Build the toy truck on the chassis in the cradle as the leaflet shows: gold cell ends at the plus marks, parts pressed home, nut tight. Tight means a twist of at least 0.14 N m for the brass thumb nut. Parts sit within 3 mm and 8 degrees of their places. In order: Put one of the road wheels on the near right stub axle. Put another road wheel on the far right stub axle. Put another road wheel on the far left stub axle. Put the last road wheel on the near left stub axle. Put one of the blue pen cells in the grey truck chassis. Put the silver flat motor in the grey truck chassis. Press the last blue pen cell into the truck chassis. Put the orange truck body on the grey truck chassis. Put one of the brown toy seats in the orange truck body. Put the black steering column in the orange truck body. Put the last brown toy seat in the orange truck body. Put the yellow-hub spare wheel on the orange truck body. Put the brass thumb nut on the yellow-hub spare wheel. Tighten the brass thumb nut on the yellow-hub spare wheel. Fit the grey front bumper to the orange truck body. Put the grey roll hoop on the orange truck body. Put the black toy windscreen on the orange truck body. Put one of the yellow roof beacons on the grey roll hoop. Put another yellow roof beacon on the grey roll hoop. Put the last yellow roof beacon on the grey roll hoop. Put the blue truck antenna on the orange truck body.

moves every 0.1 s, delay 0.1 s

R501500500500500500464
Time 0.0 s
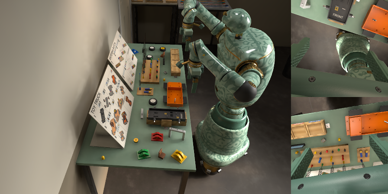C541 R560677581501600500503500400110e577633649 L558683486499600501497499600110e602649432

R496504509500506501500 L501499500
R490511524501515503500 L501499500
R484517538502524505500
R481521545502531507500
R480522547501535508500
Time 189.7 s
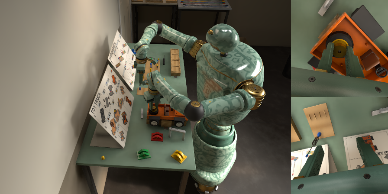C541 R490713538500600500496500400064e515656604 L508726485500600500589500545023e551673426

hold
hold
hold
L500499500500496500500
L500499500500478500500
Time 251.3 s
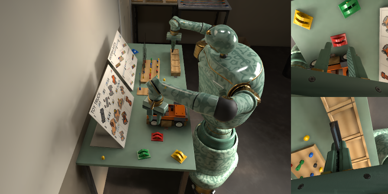C541 R559724654501600500597499477003e626678633 L504700439499600500417499555031e563640397

B510524430
B510523434
B508520443
B506516456
B504511470
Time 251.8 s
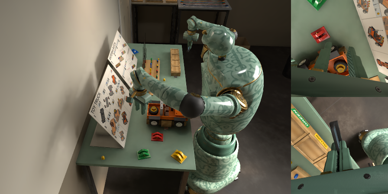C541 R587724654501600499591499458003e647678621 L489700454499600500430499571031e540640401

hold
hold
hold
hold
hold
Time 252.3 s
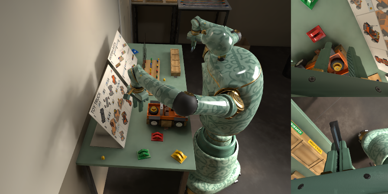C541 R592724653501600499589499454003e652678617 L487700458499600500433499574031e534640402

R493487492500493500500
R483476483500486500500
R470476470500480500500
R460485460499476500500
R455493456500472500500e473499520
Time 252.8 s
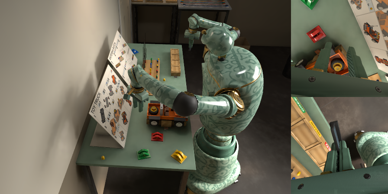C541 R583716644501600500597499475003e649674619 L487700457499600500432499574031e534640402

R454497455499470501500e464505523
R453499454499469501500
R453500453499468501500
R452500453500467501500
R452500453500466501500
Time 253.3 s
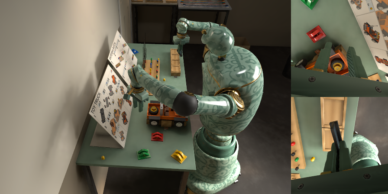C541 R558715620501600500595499530003e630674631 L487700458499600500432499574031e534640402

R453500454499464501500
R453500453499464501500
R454500452499464500500
R456500450500463501500
R462500446500462501500
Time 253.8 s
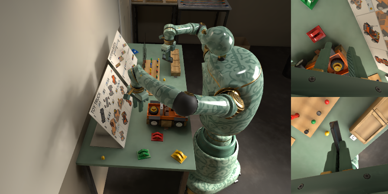C541 R534715596502600500558499581003e595674637 L487700458499600500432499574031e534640402

R470499441500462501500e435498482
R482499438499463501500
R491499436499462501500
R501500436499462501500
R508499436500463500500
